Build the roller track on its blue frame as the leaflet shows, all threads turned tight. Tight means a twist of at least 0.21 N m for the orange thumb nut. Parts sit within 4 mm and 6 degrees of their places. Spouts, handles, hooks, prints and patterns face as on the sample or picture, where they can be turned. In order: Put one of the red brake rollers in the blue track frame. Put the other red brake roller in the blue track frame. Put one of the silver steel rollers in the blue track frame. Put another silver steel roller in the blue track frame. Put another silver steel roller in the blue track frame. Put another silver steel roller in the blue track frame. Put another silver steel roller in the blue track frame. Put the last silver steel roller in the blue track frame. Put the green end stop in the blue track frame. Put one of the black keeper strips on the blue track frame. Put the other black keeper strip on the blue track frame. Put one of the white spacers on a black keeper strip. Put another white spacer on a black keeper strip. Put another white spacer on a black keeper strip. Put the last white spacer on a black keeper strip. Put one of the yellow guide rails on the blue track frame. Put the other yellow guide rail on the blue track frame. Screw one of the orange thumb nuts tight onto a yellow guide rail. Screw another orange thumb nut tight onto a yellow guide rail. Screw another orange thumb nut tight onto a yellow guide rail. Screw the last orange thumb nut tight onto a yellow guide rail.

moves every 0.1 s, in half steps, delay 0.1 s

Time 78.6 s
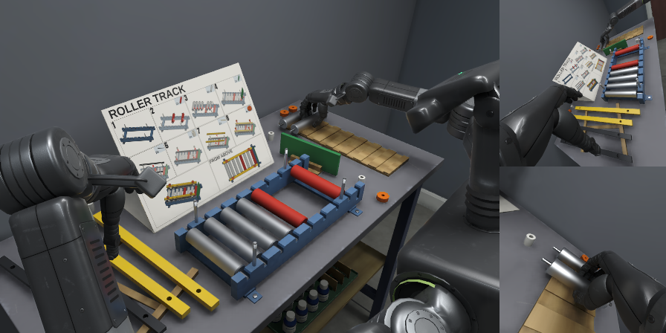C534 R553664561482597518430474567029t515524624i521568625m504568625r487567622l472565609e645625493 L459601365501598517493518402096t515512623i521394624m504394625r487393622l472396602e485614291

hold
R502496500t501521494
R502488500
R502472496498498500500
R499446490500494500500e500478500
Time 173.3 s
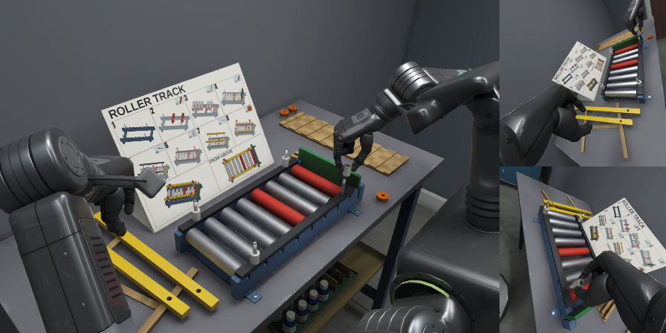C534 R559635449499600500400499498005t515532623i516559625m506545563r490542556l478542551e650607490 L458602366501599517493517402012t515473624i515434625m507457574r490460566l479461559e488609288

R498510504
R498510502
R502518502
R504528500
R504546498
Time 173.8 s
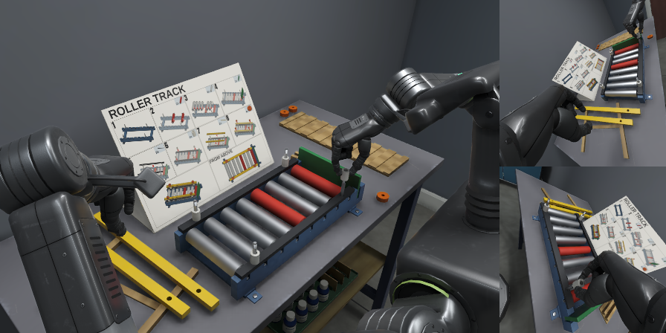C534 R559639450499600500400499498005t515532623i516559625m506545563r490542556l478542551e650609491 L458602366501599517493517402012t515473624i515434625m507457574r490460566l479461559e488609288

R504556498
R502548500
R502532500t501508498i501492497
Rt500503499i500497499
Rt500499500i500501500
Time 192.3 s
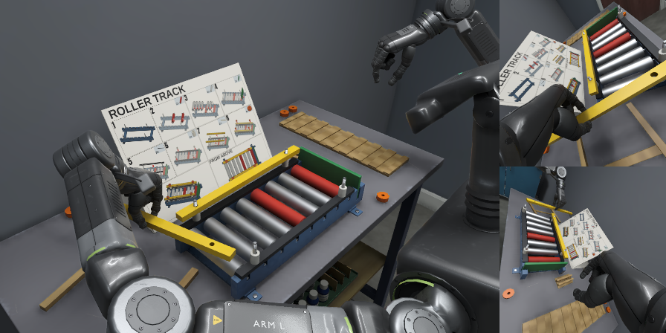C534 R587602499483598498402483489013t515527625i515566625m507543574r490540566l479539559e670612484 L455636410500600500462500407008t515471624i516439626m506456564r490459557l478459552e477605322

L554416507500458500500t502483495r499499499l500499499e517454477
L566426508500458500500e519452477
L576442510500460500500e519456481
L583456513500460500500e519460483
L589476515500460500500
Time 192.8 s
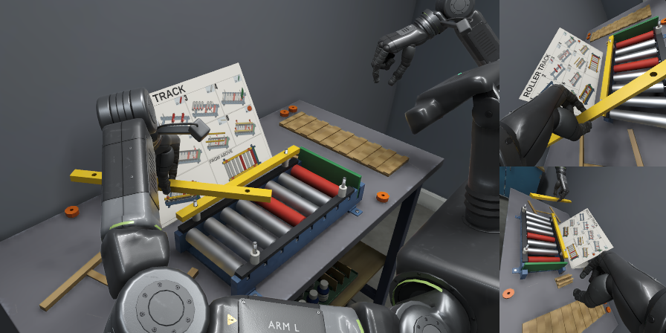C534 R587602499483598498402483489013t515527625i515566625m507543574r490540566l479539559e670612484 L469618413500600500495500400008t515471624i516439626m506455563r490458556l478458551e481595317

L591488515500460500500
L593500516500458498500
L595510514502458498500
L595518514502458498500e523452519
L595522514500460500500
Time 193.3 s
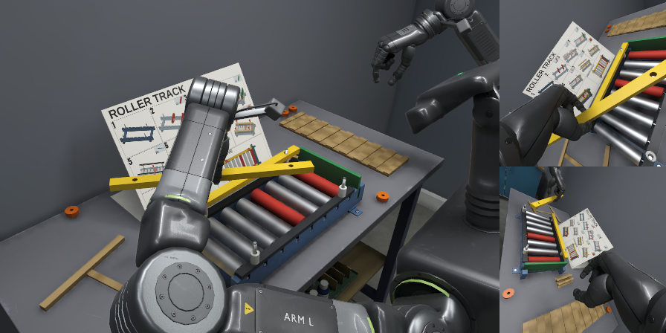C534 R587602499483599498402483489013t515527625i515566625m507543574r490540566l479539559e669612484 L489617417500600500526500403008t515471624i516439626m506455563r490458556l478458551e484588317

L597524516500458500500
L599528516500458500500e522456565
L603530516500460498500
L603534516500462498500
L597536514500464500500e537460594
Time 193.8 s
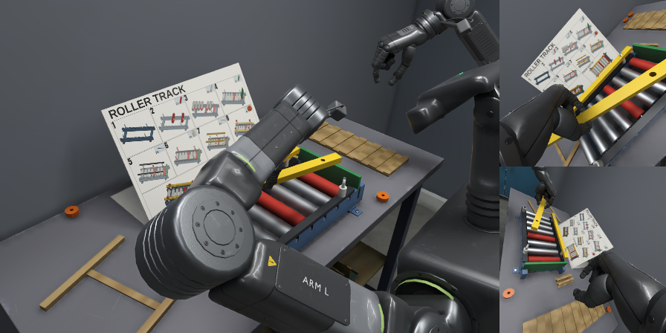C534 R587602499483599498402483489013t515527625i515566625m507543574r490540566l479539559e669612484 L513624421500600500556500417008t515471624i516439626m506455563r490458556l478458551e490576329

L585536511500470500500e533476592
L560532508500482498500
L534524504
L512512499502498498500
hold
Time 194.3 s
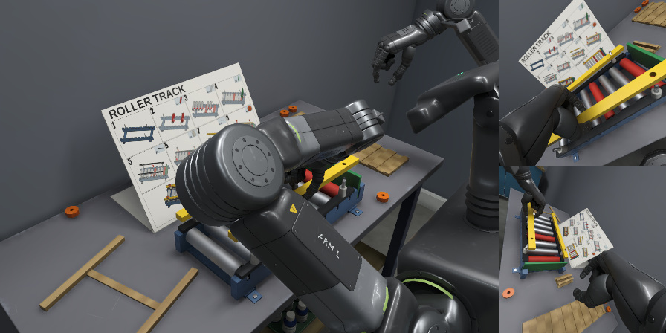C534 R587602499483598498402483489013t515527625i515566625m507543574r490540566l479539559e669612484 L531633424500600499572500430008t515471624i516439626m506455563r490458556l478458551e498569347

Lt503483495r500499500
L500496498500500500500
hold
L500500498
L502504496
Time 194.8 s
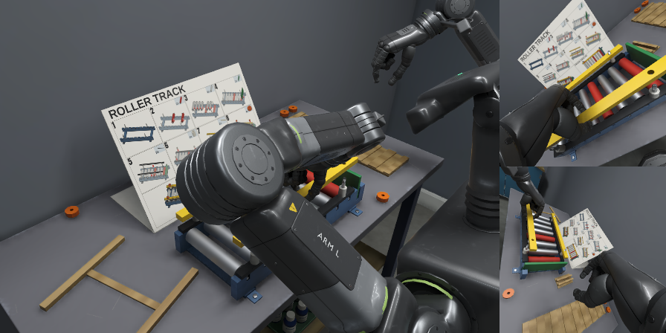C534 R587602499483598498402483489013t515527625i515566625m507543574r490540566l479539559e669612484 L531633424500600500572500430008t516471624i516439626m506455563r490457556l478458551e498570347

L504510494500498500500
L506518492
L506522492
L504524492500498500500
L502518494
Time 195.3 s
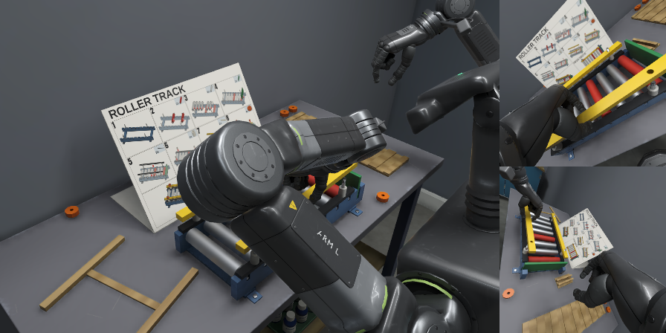C534 R587602499483598498402483489013t515527625i515566625m507543574r490540566l479539559e669612484 L532637423500600500573500431008t516471624i516439626m506455563r490457556l478458551e498570349

L500512496
L500508496
hold
hold
L500502496
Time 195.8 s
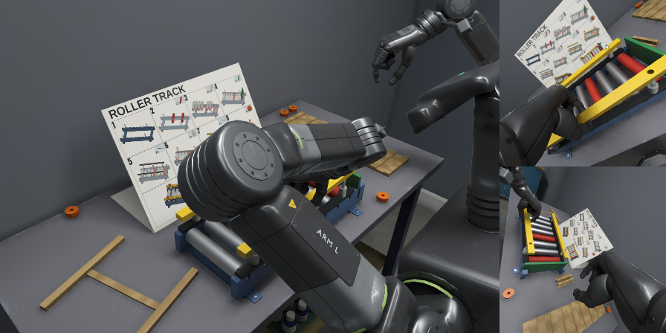C534 R587602499483598498402483489013t515527625i515566625m507543574r490540566l479539559e669612484 L533639423500600501573500432008t516470624i516439625m506455563r490457556l478458551e497570350

L500496496
L500490496
L500486496
hold
L500492498
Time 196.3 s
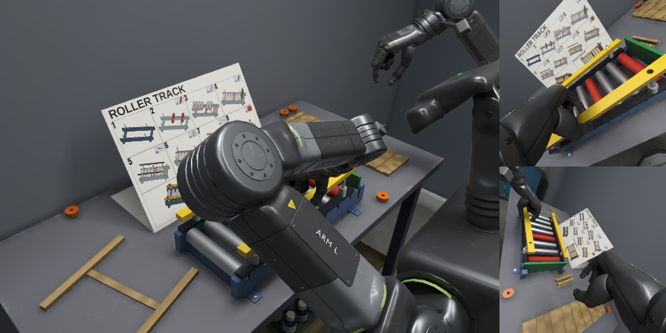C534 R587602499483598498402483489013t515527625i515566625m507543574r490540566l479539559e669612484 L533638423500600500573500432008t516471624i516439625m506455563r490457556l478458551e498570349

hold
hold
hold
hold
L500498496500504500500
L500500496500506500500
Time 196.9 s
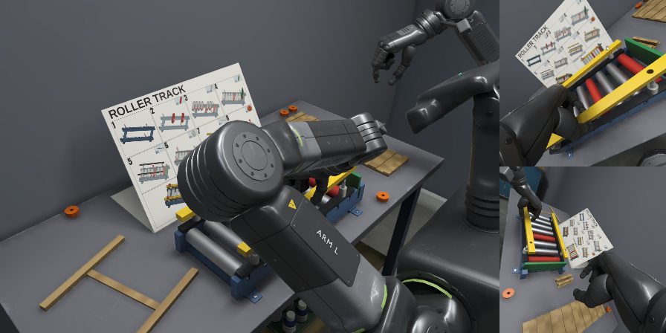C534 R587602499483598498402483489013t515527625i515566625m507543574r490540566l479539559e669612484 L533638423500600500573500432008t516471624i516439625m506455563r490457556l478458551e498570349

L498506496500506500500
L498510498502506500500
L500512498
L500510496
hold
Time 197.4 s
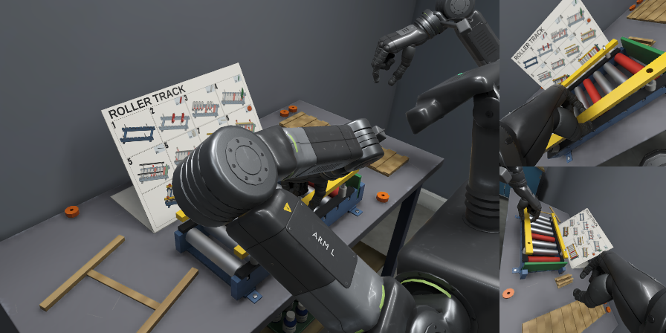C534 R587602499483598498402483489013t515527625i515566625m507543574r490540566l479539559e669612484 L532640423500600501570500428008t517471624i516439625m506455563r490457556l478458551e496572349

hold
hold
L500504498
L500510498
L500520498e503502512
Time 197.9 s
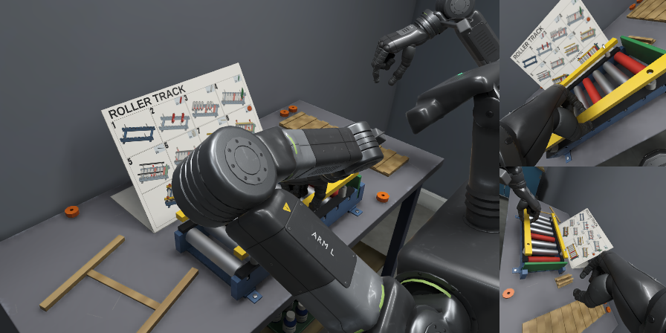C534 R587602499483598498402483489013t515527625i515566625m507543574r490540566l479539559e669612484 L532641423500600500570500429008t517471624i516439625m506455563r490457556l478458551e496572349

L502524498e503500512
L500522496
L500514496t500487496i501512496
Lt500496499i500504499
L500510498498500500500t500501500i500499500
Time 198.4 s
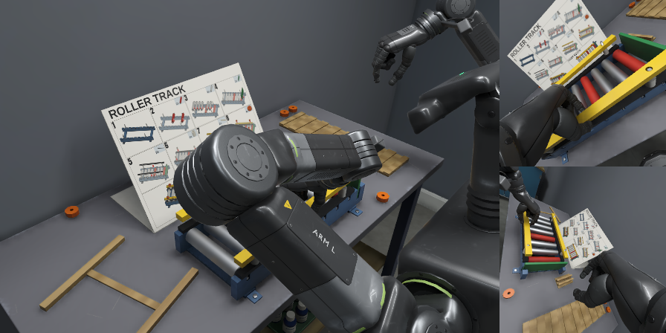C534 R587602499483598498402483489013t515527625i515566625m507543574r490540566l479539559e669612484 L533645423500600501570501428008t516471624i515439625m506455563r490457556l478458551e496572351

Lt501501500
L500498496t501502500i501498500
Lt500502500i500498500
Lt500504500i500494500m500500502r500501501l500501501
Lt499502500m500500504r500500503l501503503
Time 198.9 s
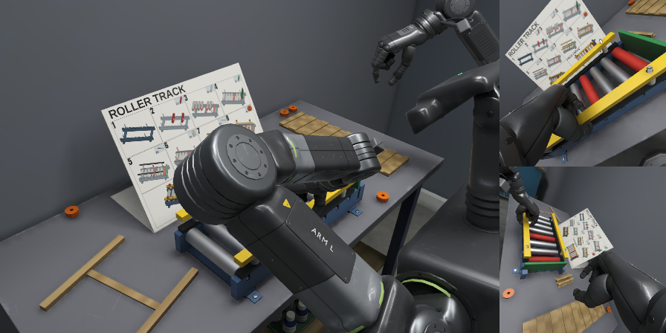C534 R587602499483598498402483489013t515527625i515566625m507543574r490540566l479539559e669612484 L532646423500600500570500428013t516474624i516436626m506455563r490457556l478458551e496573351

Li499496500m500500506r500501504l501502505
Lt499501500i500497500r500500503
Lt499508502i501489502m499502513
Lt499521502i502477502m498491536r500500502l500500502
Lt500531500i505473500m498463552r500502503
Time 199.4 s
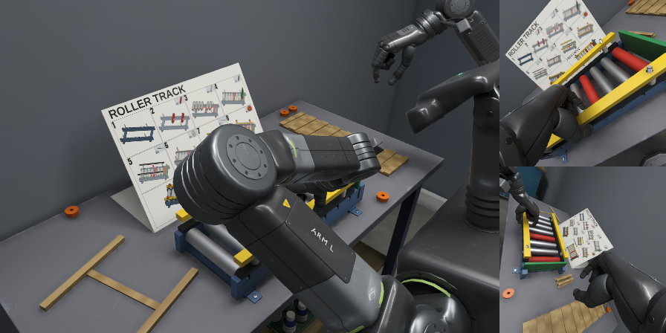C534 R587602499483598498402483489013t515527625i515566625m507543574r490540566l479539559e669612484 L532646423500600500570500428025t515480625i516424627m506457576r490458561l478460556e496573351

Lt500528497i506477497m500440542r500502503l501501503
Li506486496m502454519r500502504
Lm502468504r500500502l500500502
Lm501488499r500500502l500500501
hold
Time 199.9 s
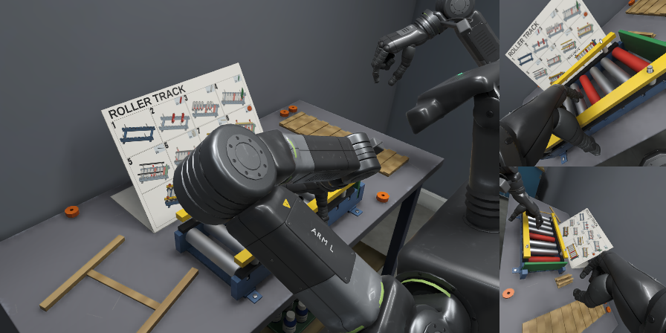C534 R587602499483598498402483489013t515527625i515566625m507543574r490540566l479539559e669612484 L532646423500600500570500428096t515512623i523398626m506398626r490460565l479461559e496573351

L500492498
L500484498
L484470497t500490501i500503499m500506500
L458456496t500485501i500508499m500512500
L426446498t500485501i500510500m500513501
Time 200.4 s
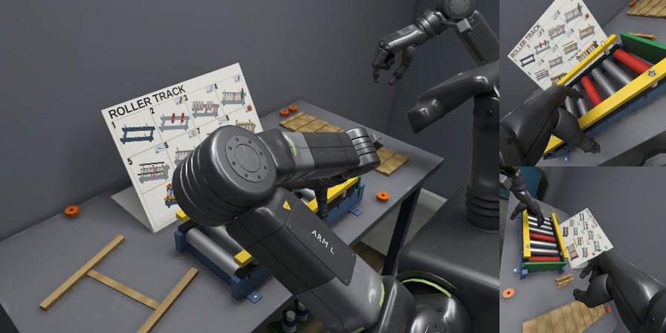C534 R587602499483598498402483489013t515527625i515566625m507543574r490540566l479539559e669612484 L531643423500600500570500428092t515507624i523401626m506397625r490460566l479461559e496572350

L404446498t500488500i501511500m500513500
L390454500t500487500i501513500m500512500
L384464501t500486500i500511500m500512500e473530444
L382478503500502504500t500489500i500511500m500512500e477530455
L380490505500504508500t500497500i500505500m500505500e478532465
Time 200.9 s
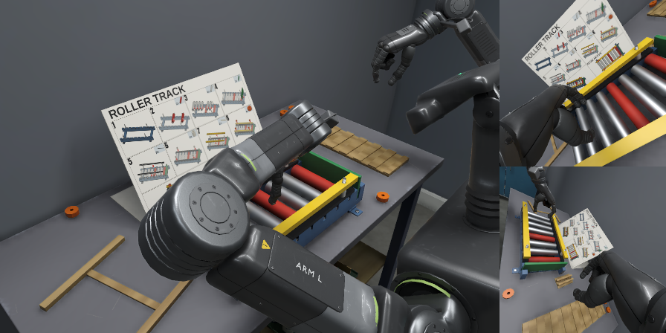C534 R587602499483598498402483489013t515527625i515566625m507543574r490540566l479539559e669612484 L506632423500600500570500428051t515485624i524419625m506418625r490460566l479461559e488578335

L381502505499510512500t500498500i500505500m500505500e479534475
L381510507497516518500t500500499i500501500m500501500
L383512507497520524500t500494499i499504499m500504499r500500498l500500499
L385516505496522528500t500501500i500501500m500501500r500499500l501500500
L386516501496522530500t500495500i500504500m500504500r500500499l500500499
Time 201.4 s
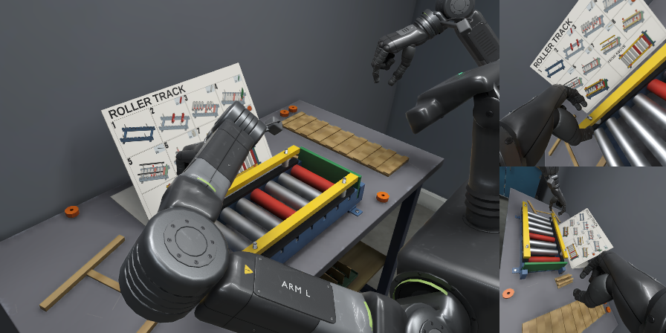C534 R587602499483598498402483489013t515527625i515566625m507543574r490540566l479539559e669612484 L477633426487599498561507421039t515480624i523426625m506425625r490460565l478461559e483586329

L384516499496524530500t500502500i500499500m500499500r500500501l500500501e487530485
L384516499496526530500t500501500i500499500m501500500e489526483
L384516497496528532500m500499500
L384516495496526532500
L384518493496526532500
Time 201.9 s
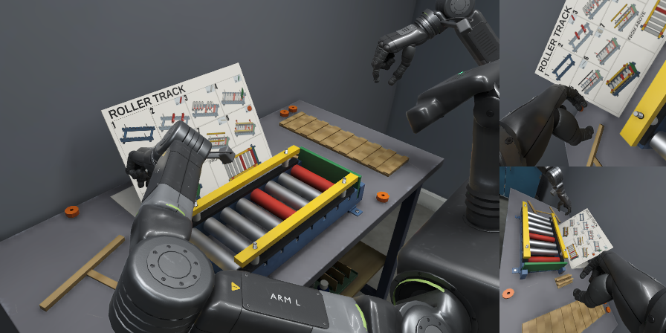C534 R587602499483598498402483489013t515527625i515566625m507543574r490540566l479539559e670612484 L448637426463593500540516410040t515481624i524426625m507425625r490460566l478461560e480594325

L384520497496526532500
L386522501496526532500e489528511
L387528511496524530500e488528527
L394536524496522528500e489530543
L403546540499520524500e488540563
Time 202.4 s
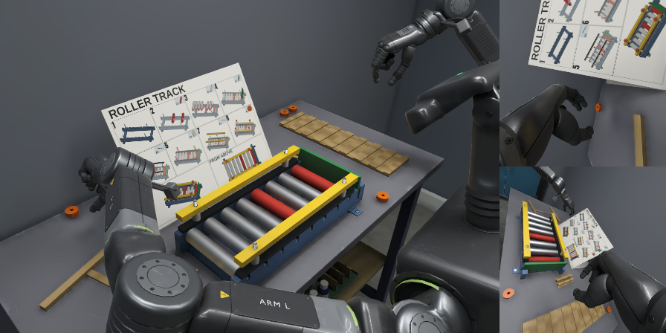C534 R587602499483599498402483489013t515527625i515566625m507543574r490540566l479539559e670612484 L419643427442581506516519403040t515481624i524426625m506425625r490460566l478461560e477601326

L415556555499518520500e491548584
L426556566499512516500
L442554571
L462548564
L479534547502502500500
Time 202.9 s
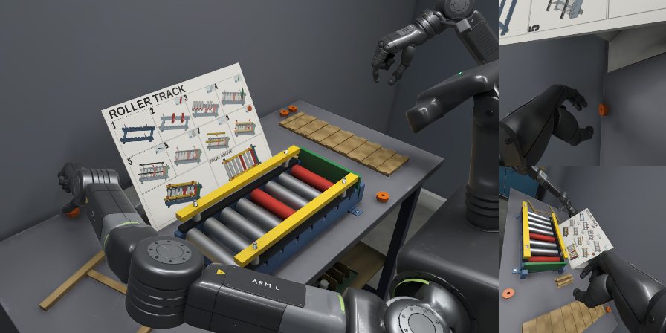C534 R587602499483599498402483489013t515527625i515566625m507543574r490540566l479539559e670612484 L400656441432573511504519402040t515481624i524426625m506425625r490460566l478461560e476613346

L492518528
L497506510
L502500502
hold
hold
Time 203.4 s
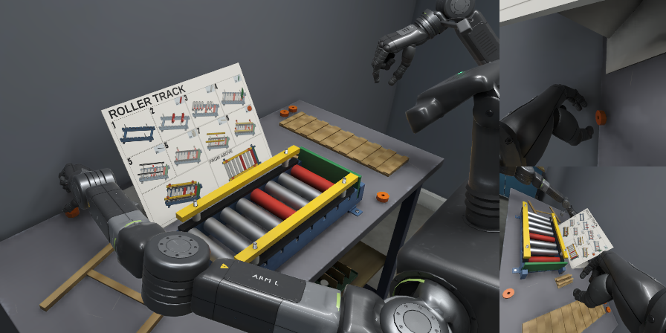C534 R587602499483598498402483489013t515527625i515566625m507543574r490540566l479539559e670612484 L398660447432573512503519402040t515481624i524426625m506425625r490460566l478461560e478620356

hold
hold
hold
L504496498
hold
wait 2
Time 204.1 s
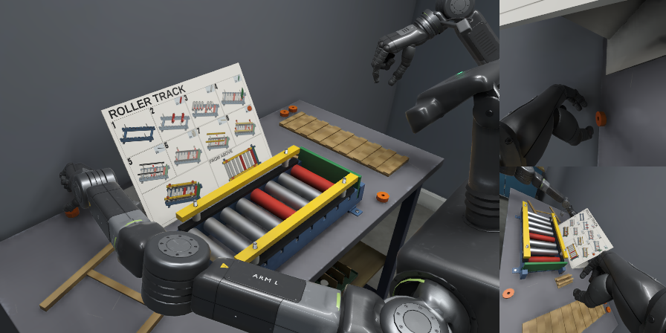C534 R587602499483598498402483489013t515527625i515566625m507543574r490540566l479539559e670612484 L398660447433573512503519402040t515481624i524426625m506425625r490460566l478461560e478620356

L502506494
L500516494
L500530492
L500534494
L502532494
L502522496t500498500i500502500m500502500
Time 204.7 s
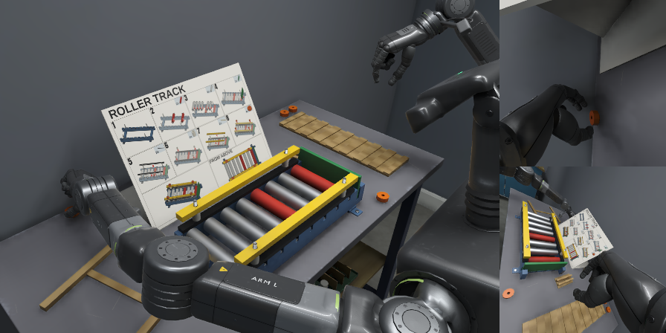C534 R587602499483598498402483489013t515527625i515566625m507543574r490540566l479539559e670612484 L398665446433573512503519402040t515481624i524426625m506425625r490460566l478461560e477622356

L502510498t500495500i500505500m500505500
L502504498
L502504498i500505500m500505500
Lt501497500i500505500m500505500
Li500505500m500505500
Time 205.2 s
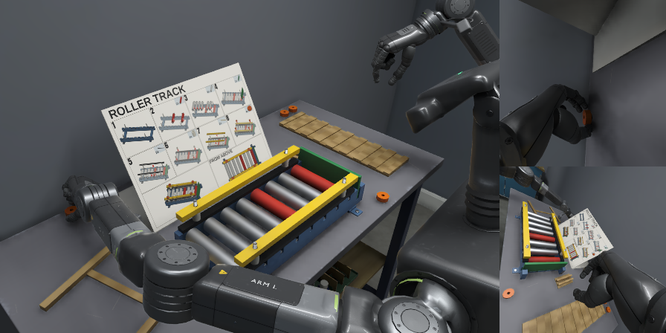C534 R587602499483598498402483489013t515527625i515566625m507543574r490540566l479539559e670612484 L398668446432573512503519402031t514477624i524431625m506431625r490460566l478461560e477624356

Lt502497500i500505500m500505500
Lt502501500i500505500m500505500
Lt502499500i500501500m500501500
Lt502492499i499502499m500502499r500500499l501500499
L500498496t503486497i499504498m500504498r500500497l501500497
L500492496t503485497i499506498m500505498
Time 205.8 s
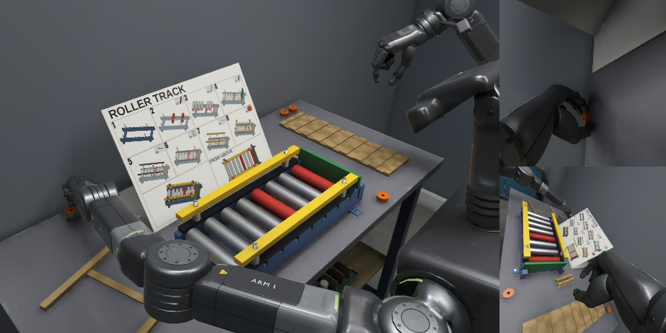C534 R587602499483598498402483489013t515527625i515566625m507543574r490540566l479539559e670612484 L398668446432573512503519402025t513476624i524436626m506436625r490460566l479461560e477624356

L505476490t503485497i499508498m500507497r500500497l501500497
L509456477t501492499i499507499m500504499r500500497l501499497e492458469
L522434459e489434443
L541426442r500500497l500500498
L562428436t501490498r500500497l500500498
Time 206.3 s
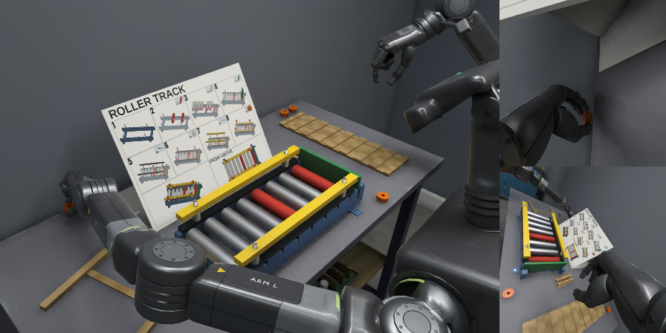C534 R587602499483599498402483489013t515527625i515566625m507543574r490540566l479539559e670612484 L399662443432573512503519402023t514474624i524435626m506437625r490460561l479460555e476617350

L580438435t501488497i499507498l500500498
L591450443t502487497m500504498r500499498l500499498
L599458452t502486496i499508497
L605464458t502485496i499510497m500507497r500499499l500499499
L610468462r499499499l500499499e512486439
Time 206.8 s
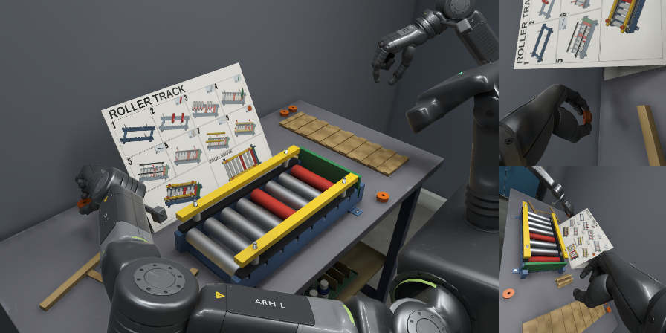C534 R587602499483598498402483489013t515527625i515566625m507543574r490540566l479539559e670612484 L418648429432573513503520402022t514474624i524436626m506437625r490459558l479460552e476605326

L612472467
L612472471
L612470477r500499499
L613466481
L609456492e510470501
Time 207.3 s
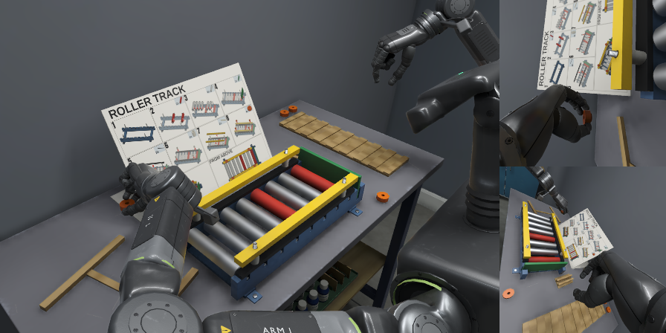C534 R587602499483598498402483489013t515527625i515566625m507543574r490540566l479539559e670612484 L444641421432573513503520402022t513473624i525436626m507437625r490458557l478459551e479603313

L599446512e510454527
L593450527
L590472533t503487497i498508498m499506498r500499499
L575494524t503490498i498507498
L553506513m500505498
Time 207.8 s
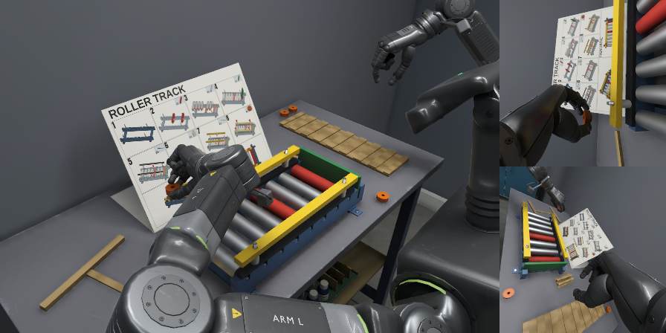C534 R587602499483598498402483489013t515527625i515566625m507543574r490540566l479539559e669612484 L468631424433573513503519402022t513473624i525436626m506437625r490458556l478459551e481595318

L530508504
Lt501489498i499508498m500504499
hold
hold
hold
